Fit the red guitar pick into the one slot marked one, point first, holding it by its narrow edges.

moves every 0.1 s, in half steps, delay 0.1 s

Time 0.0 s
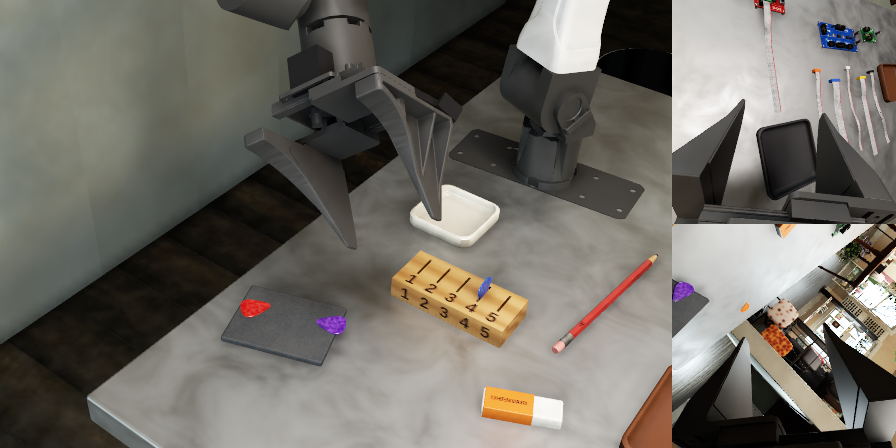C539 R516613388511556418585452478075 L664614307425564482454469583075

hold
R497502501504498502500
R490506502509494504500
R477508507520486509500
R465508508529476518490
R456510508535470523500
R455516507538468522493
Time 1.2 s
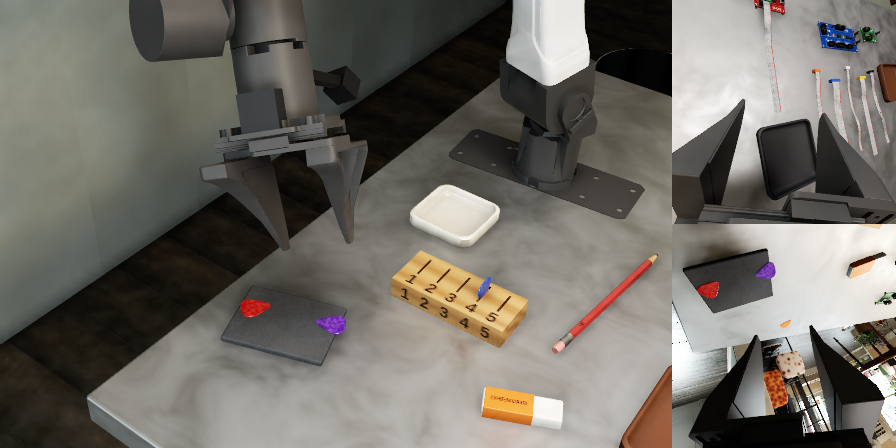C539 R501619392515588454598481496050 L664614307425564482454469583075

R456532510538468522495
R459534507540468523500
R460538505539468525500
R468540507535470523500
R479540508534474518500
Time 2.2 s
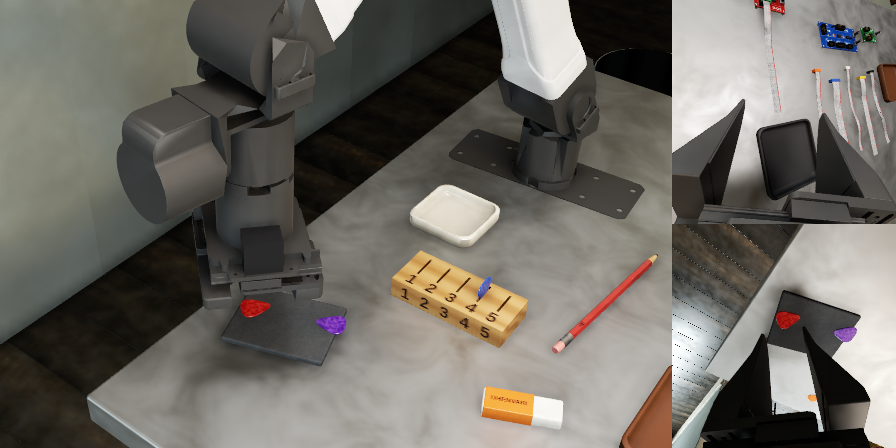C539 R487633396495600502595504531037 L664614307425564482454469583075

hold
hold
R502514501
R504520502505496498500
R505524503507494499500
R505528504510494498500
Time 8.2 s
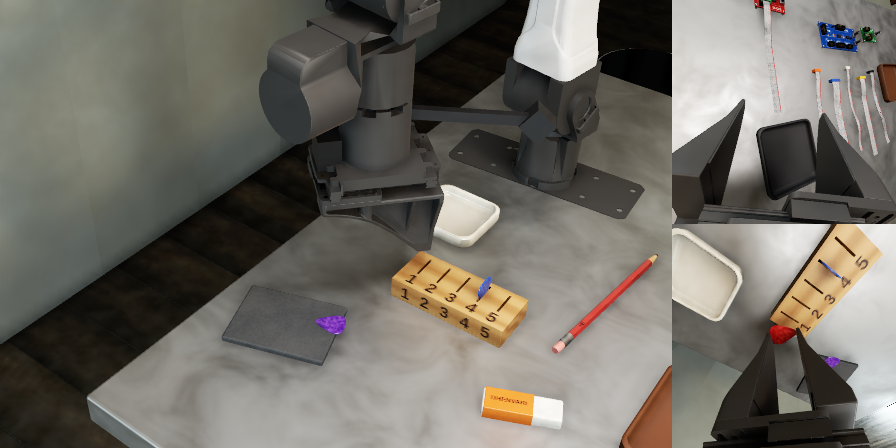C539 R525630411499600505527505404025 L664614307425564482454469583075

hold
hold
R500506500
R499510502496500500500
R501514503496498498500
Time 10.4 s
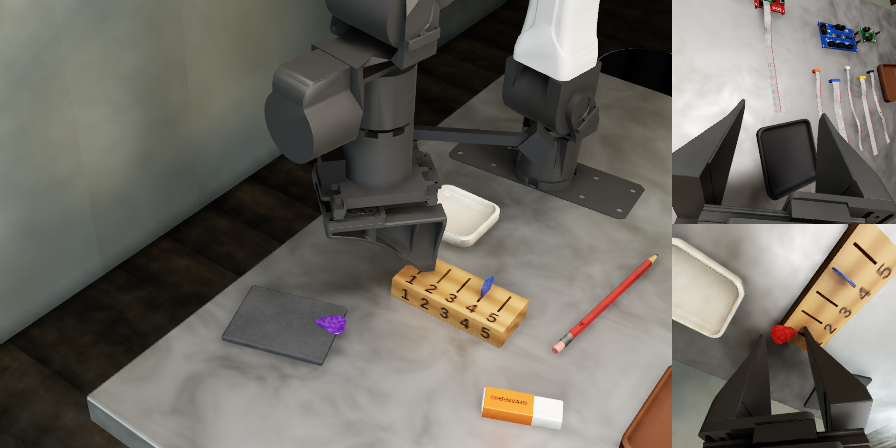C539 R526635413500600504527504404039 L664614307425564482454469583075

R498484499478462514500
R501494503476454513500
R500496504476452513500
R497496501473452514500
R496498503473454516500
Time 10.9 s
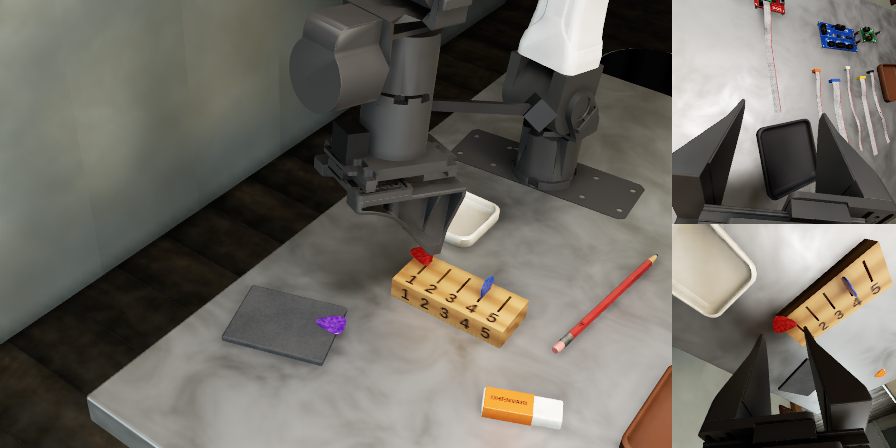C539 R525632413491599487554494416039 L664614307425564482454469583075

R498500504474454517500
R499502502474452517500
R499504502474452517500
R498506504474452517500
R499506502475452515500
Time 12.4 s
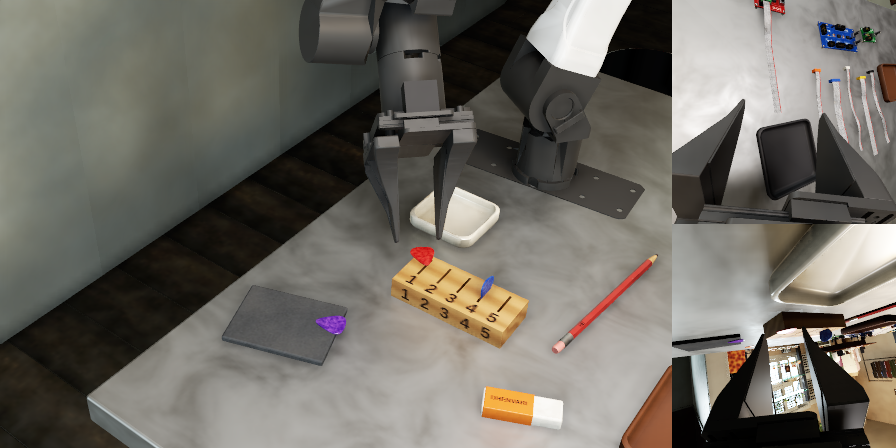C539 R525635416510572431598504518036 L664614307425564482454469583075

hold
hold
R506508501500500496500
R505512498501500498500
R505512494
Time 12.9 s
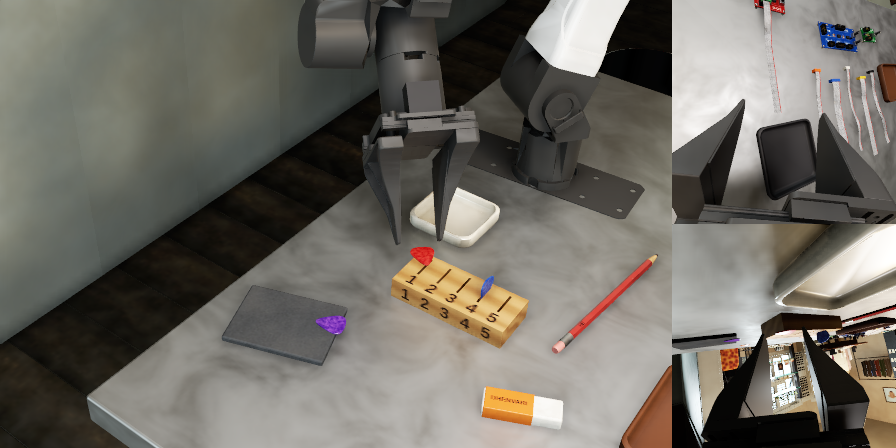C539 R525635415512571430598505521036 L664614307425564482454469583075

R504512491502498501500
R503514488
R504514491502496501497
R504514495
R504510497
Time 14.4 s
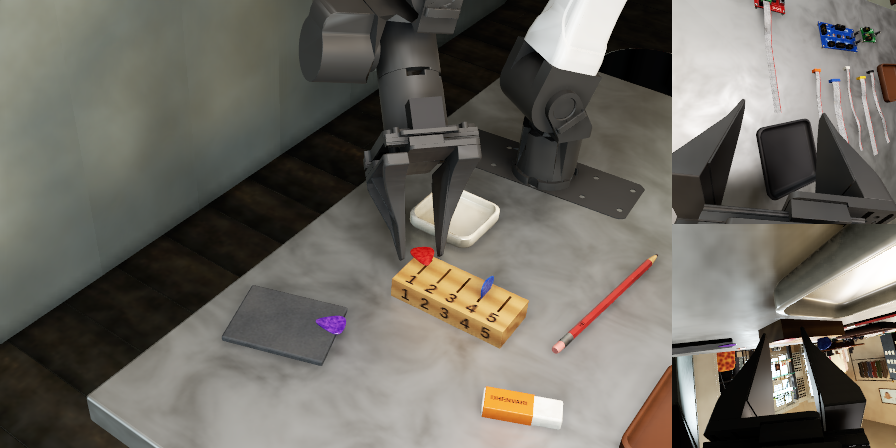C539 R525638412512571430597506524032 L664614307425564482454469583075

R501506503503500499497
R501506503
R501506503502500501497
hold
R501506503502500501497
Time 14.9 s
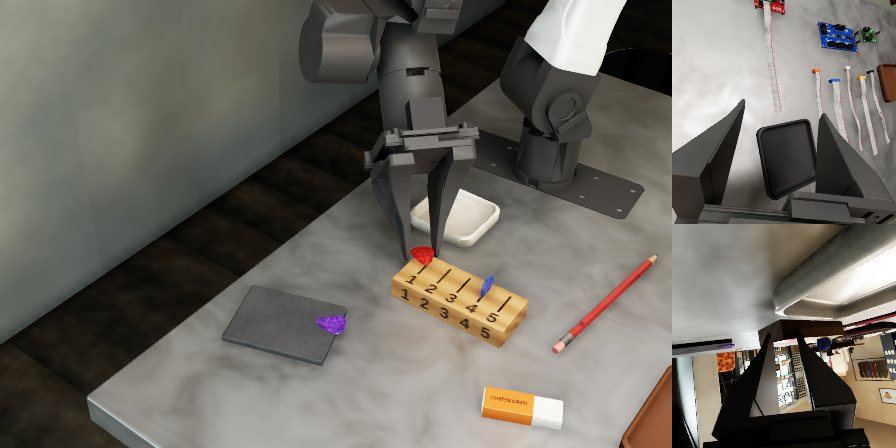C539 R526638412513571430597506524024 L664614307425564482454469583075

hold
R501506503502500501497
hold
R501506503502500501497
R501506503502500501497
R501506503502500501497
R501506503502500501497
R501506503502500501497
R501506503502500501497
R501506503502500501497
R499494502502500501497
R499474502501500503497
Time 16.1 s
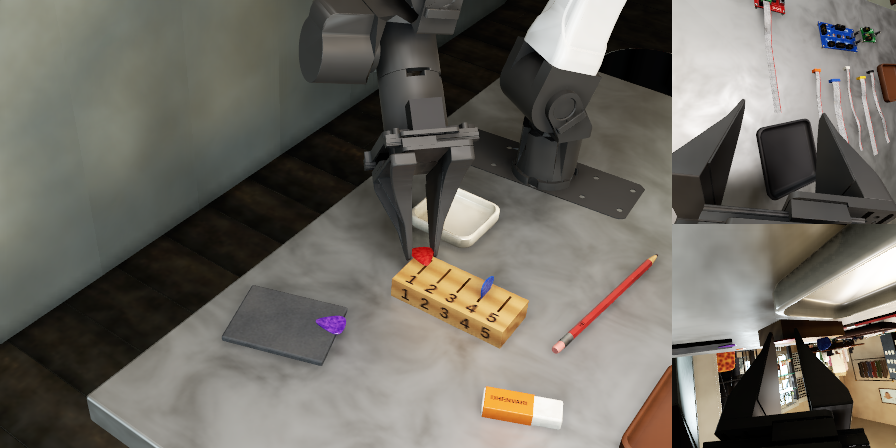C539 R525638413512571430597506523021 L664614307425564482454469583075

R497464501507510494497
R495466497516524481500
R495472497522534468500
R499476497523538465500
R503480499526540464500
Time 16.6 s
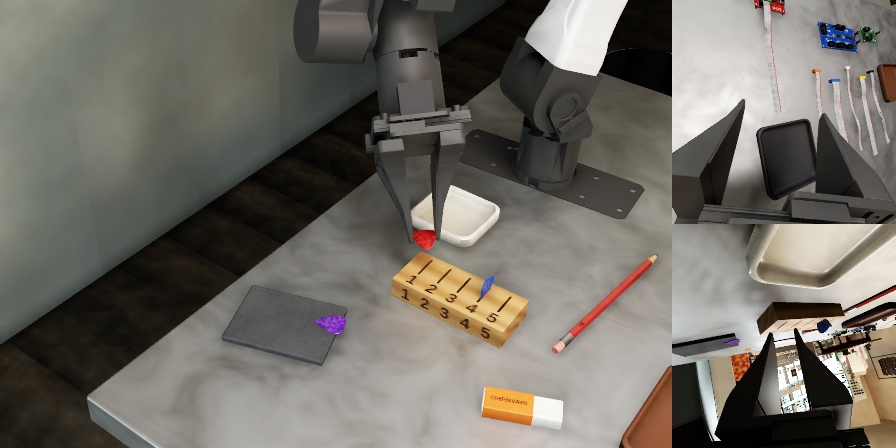C539 R526632412513574434599492510021 L664614307425564482454469583075

R504482500526538464500
R503484499526540464500
R501484498525540465500
R501484498525540465500
R501486498525538465500
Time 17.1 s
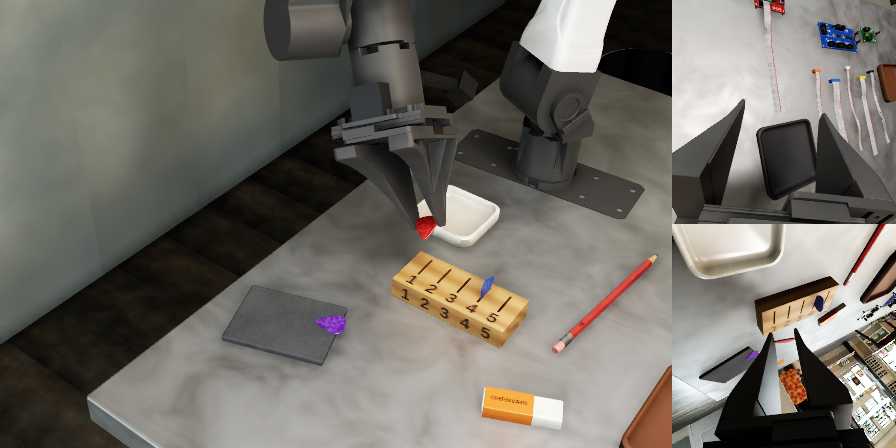C539 R527628412517582445589464473021 L664614307425564482454469583075

R502488496526538464500
R500492496524540463500
R500492496526542464500
R502494496525540465500
R502494496526540464500
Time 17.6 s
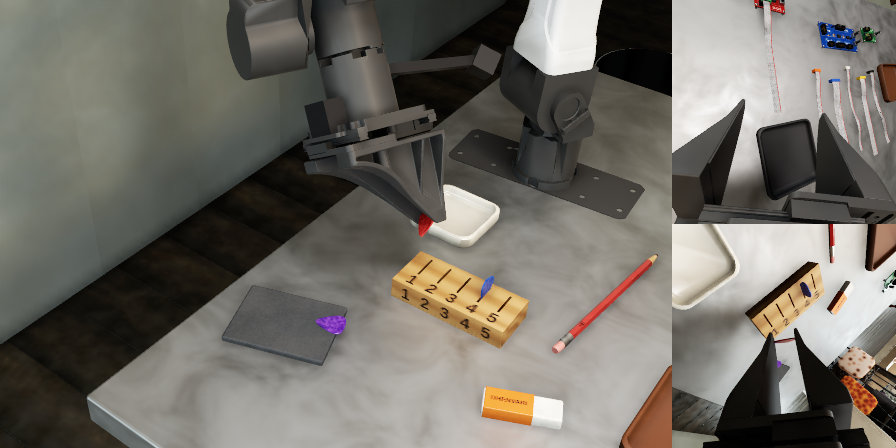C539 R527626411526585454560449439021 L664614307425564482454469583075

R502494496524540463500
R502494496524540463500
R502496496522540462500
R501496494522542462500
R501498494522542462500
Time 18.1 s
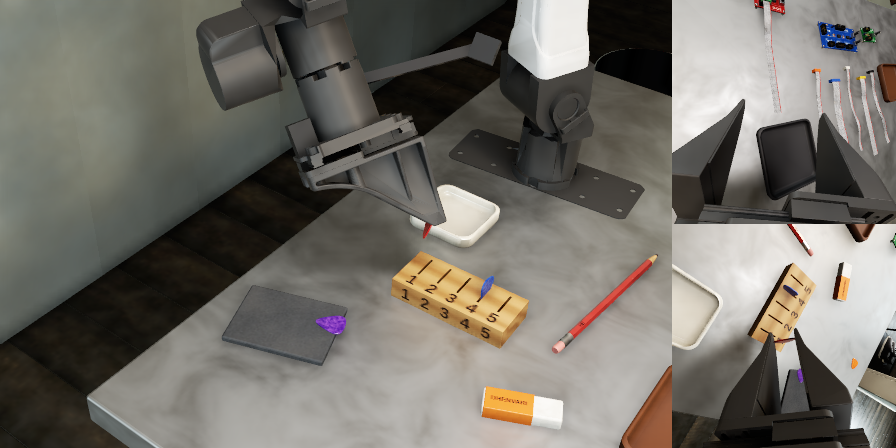C539 R529625410538583460520450416021 L664614307425564482454469583075

R503500493522540462500
R507502494523540460500
R507502494524542458500
R506504496524542458500
R508506497523540460500
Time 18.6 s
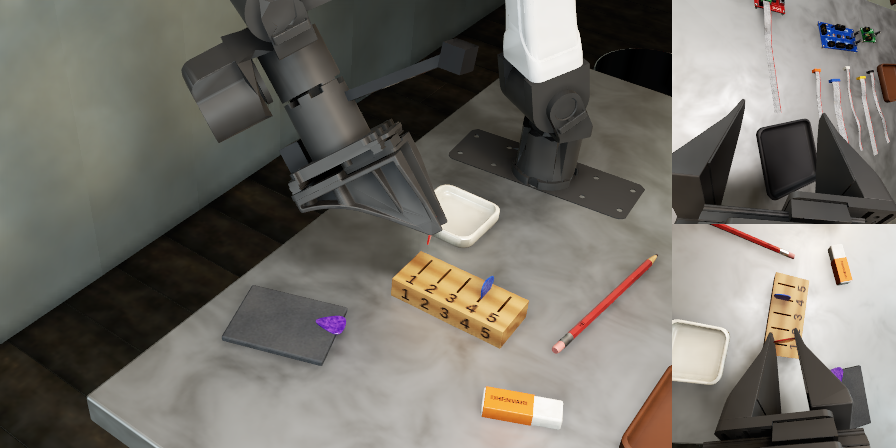C539 R530626409550577461477468408021 L664614307425564482454469583075

R510506498520536463500
R507510499516528470500
R504516497509518480500
R504516497
hold
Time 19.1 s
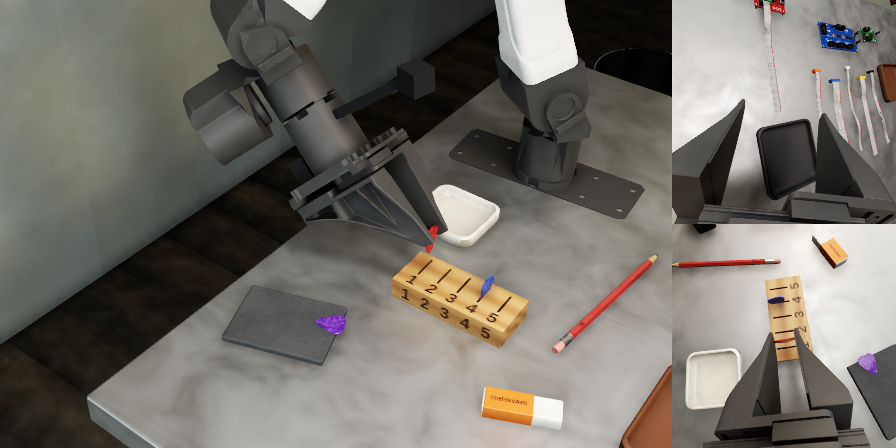C539 R530628408557571458450490414021 L664614307425564482454469583075

R500506500499504497497
hold
hold
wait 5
R498510504504504502500
R498518508506504505500
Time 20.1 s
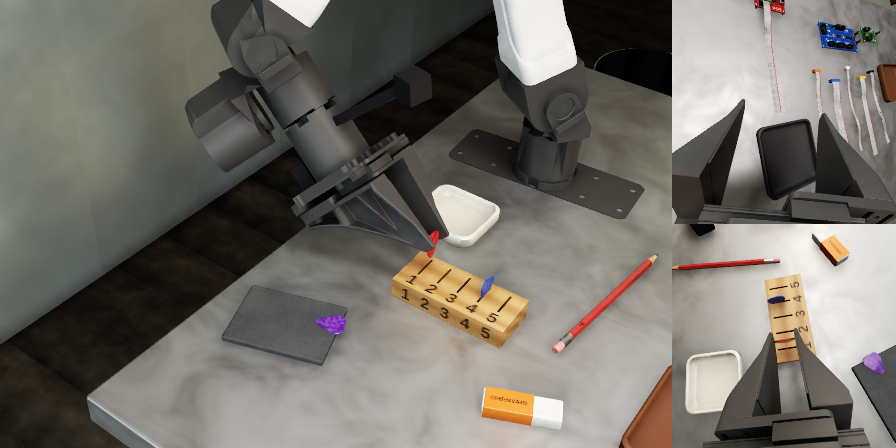C539 R531629408557571458449491414021 L664614307425564482454469583075

R498518508507502508500
R498512504505500509500
R496508500502500510500
R496508500502500510500
R497508501503500508500
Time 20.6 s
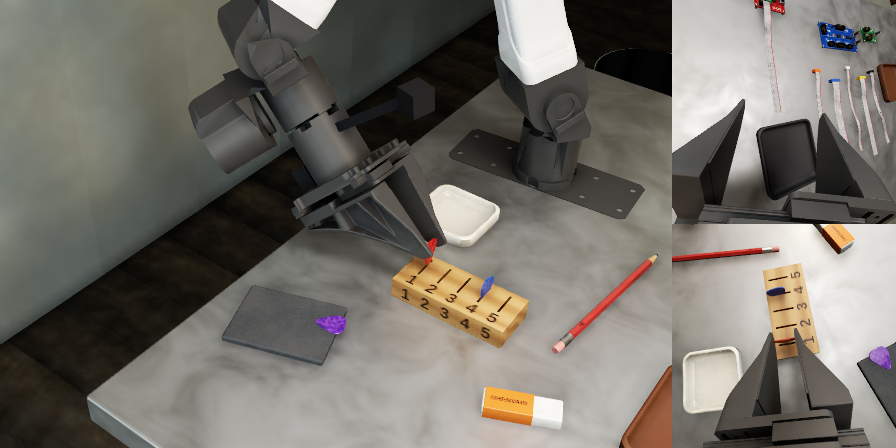C539 R531632409554574460449492415021 L664614307425564482454469583075

R499506502506500507500
R498506504506500507500
R497504505505498509500
R496504505505498509500
R496504505505500509500
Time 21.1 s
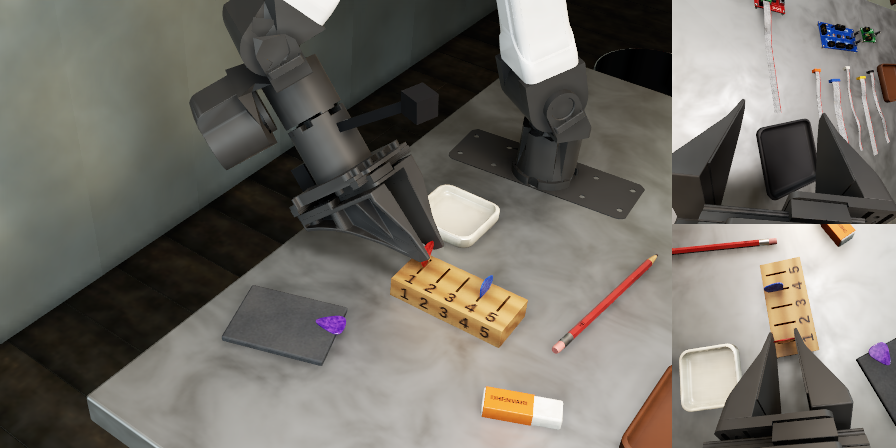C539 R530633409552577462449492414021 L664614307425564482454469583075

R496504505505500509500
R496504503
R499508502501500503500
R502510501498500499500
hold
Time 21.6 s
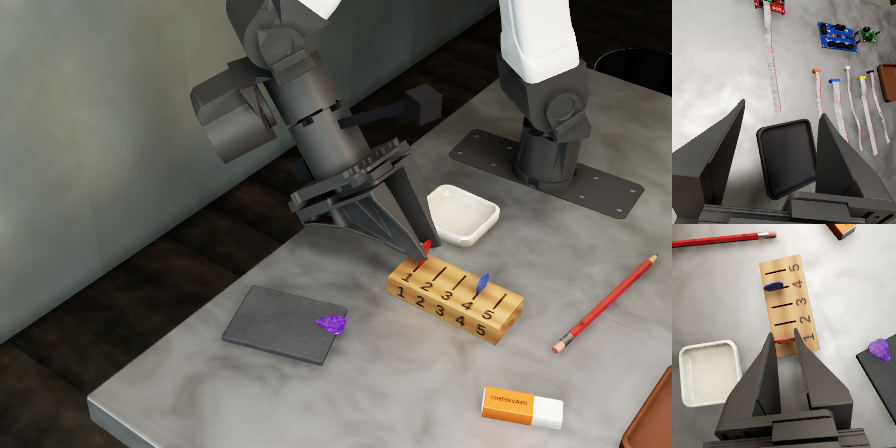C539 R529633410549579463449492414021 L664614307425564482454469583075

R503508499499500497497
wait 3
R500504500498500499500
hold
hold
R498506499498498499500
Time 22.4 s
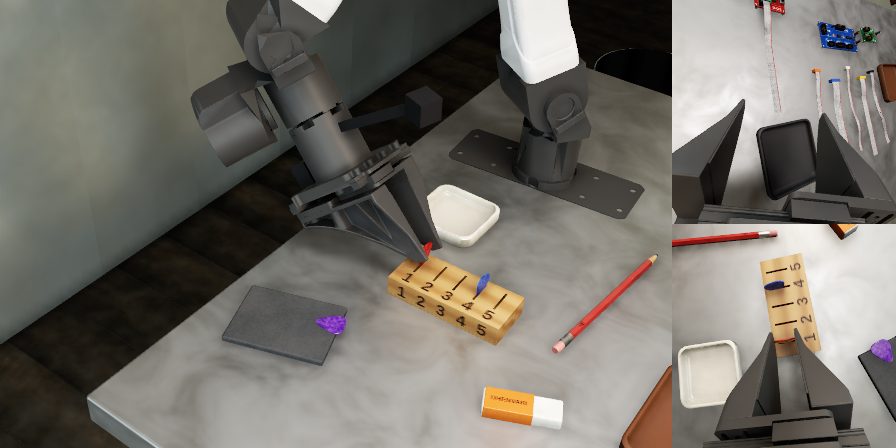C539 R529634410550579463449492414021 L664614307425564482454469583075

R495510497496498498500
R490510498496498500497
R490508498496500500497
hold
hold
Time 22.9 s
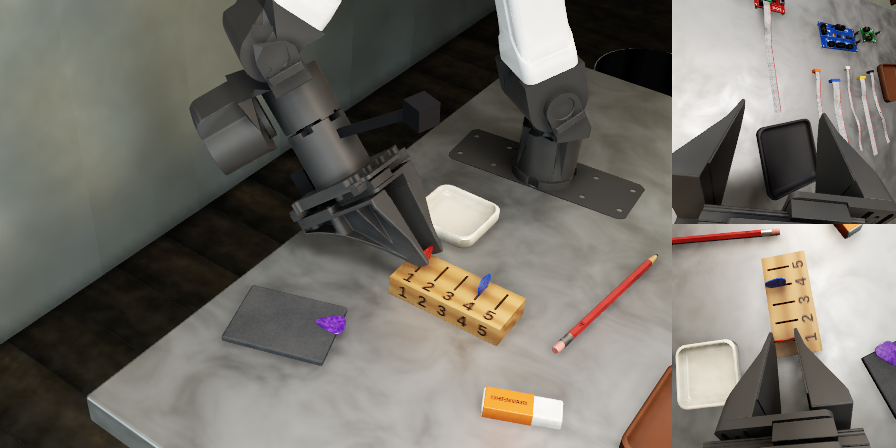C539 R530635410551577463450492414021 L664614307425564482454469583075

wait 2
R492502498496500505500
R496498500493500506500
R496498498492502507500
R495498497492502507497
hold
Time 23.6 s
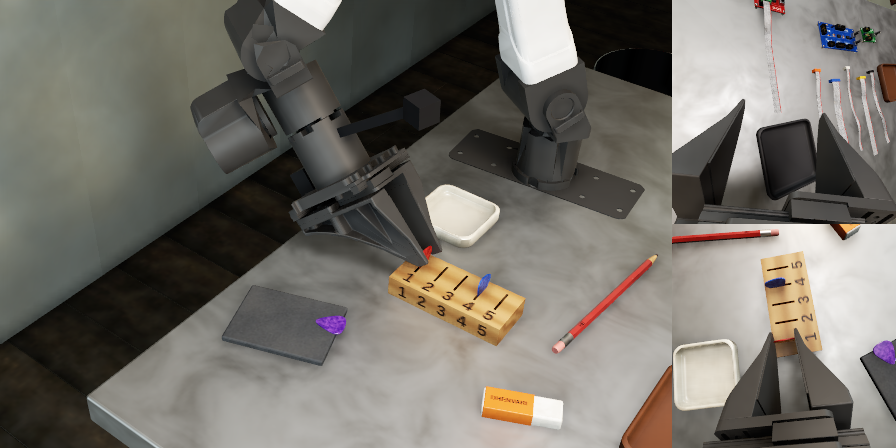C539 R530635410550577461450490414021 L664614307425564482454469583075

hold
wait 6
R496498498496502505510
R496498498496502505503
R496498498496502505509
hold
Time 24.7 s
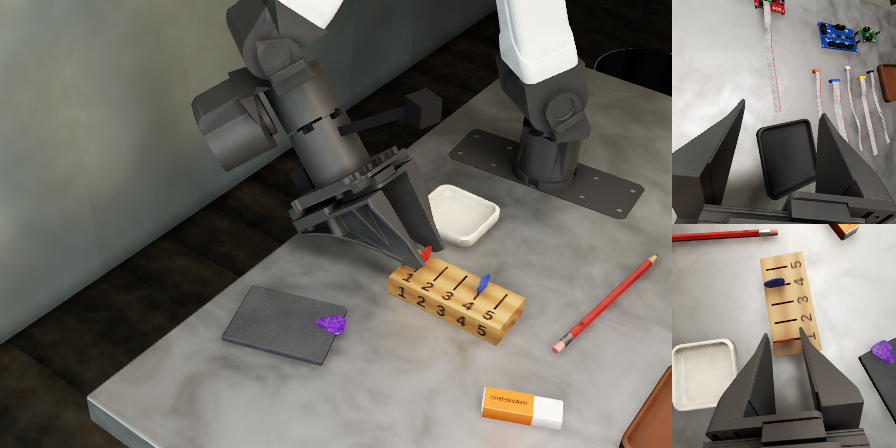C539 R529635410550577461450489414027 L664614307425564482454469583075

R496498498496500503500
hold
R496492500498500504506
R491482505501500503500
R486466511502500505507
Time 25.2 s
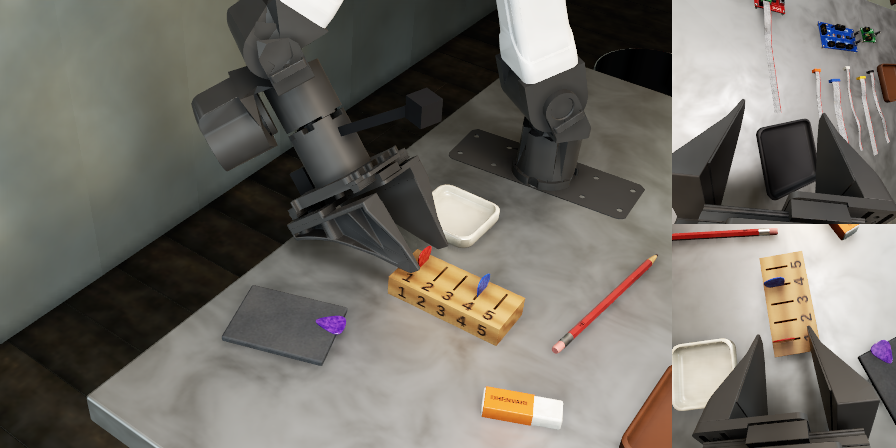C539 R529635410549578461450488414046 L664614307425564482454469583075

R482450516505498509500
R478436518507500514506
R475426521512502517500
R473424520517502521507
R474424519521500525500
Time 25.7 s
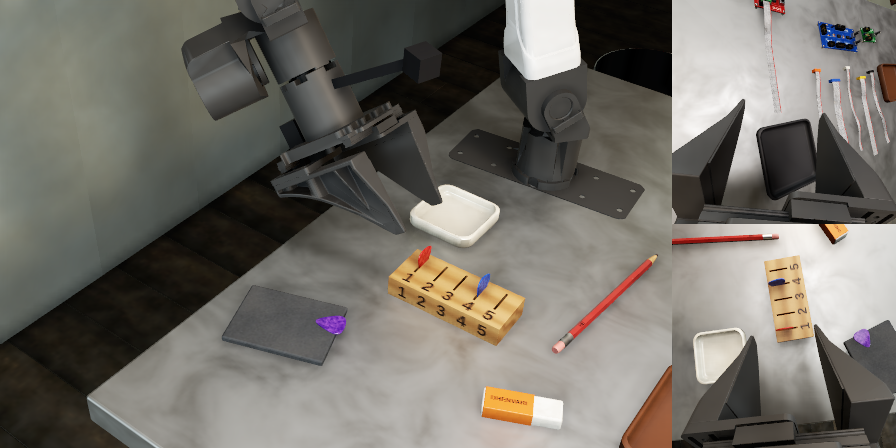C539 R526624413544582464450489414059 L664614307425564482454469583075

R479434517519500525506
R488452512513500519500
R497470507507500512500
hold
R500488500
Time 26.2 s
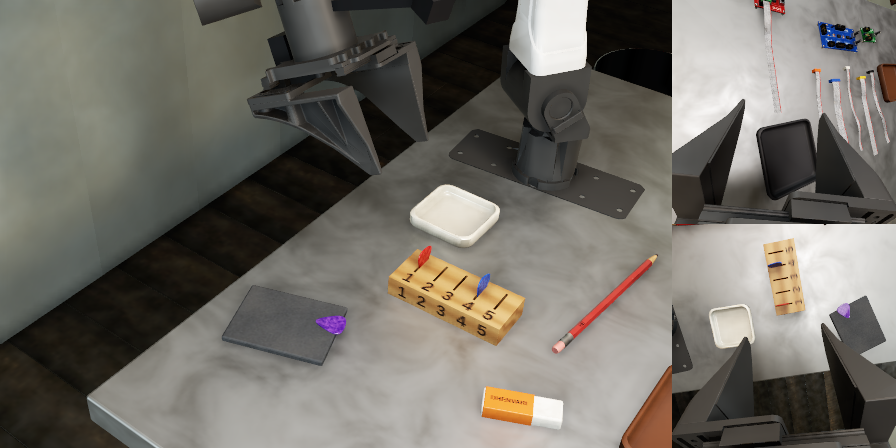C539 R522612416531592475451493413072 L664614307425564482454469583075

hold
hold
hold
hold
hold
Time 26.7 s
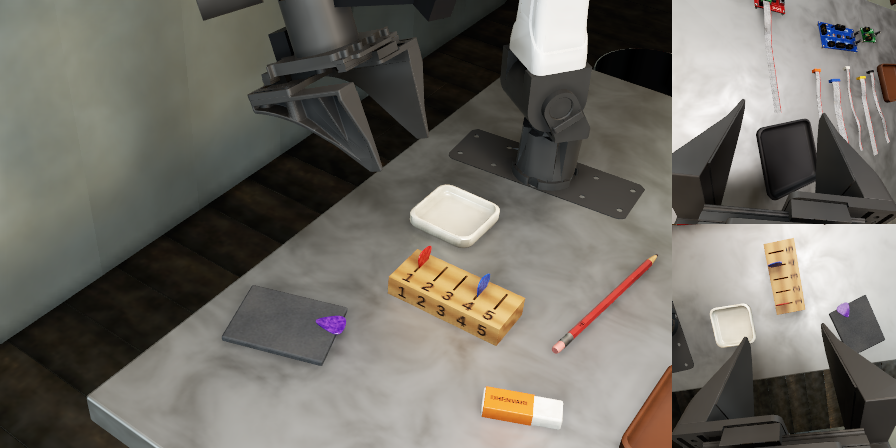C539 R522611416531592475451492413072 L664614307425564482454469583075

hold
hold
hold
hold
hold
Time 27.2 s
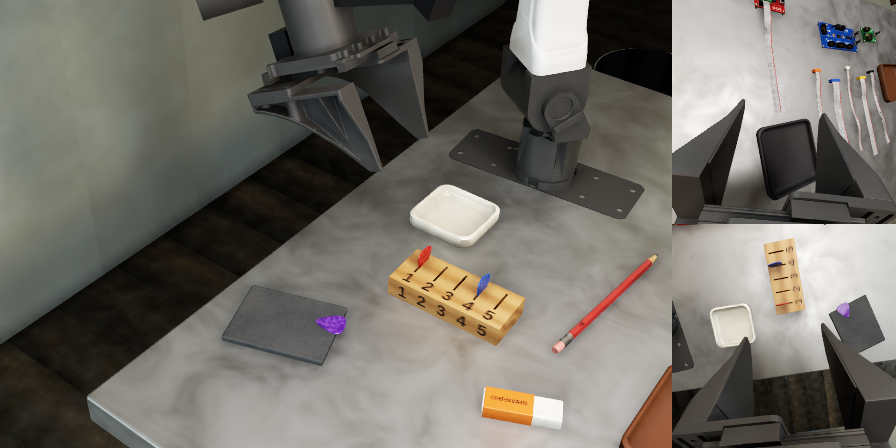C539 R522611416531592475451492413072 L664614307425564482454469583075

done
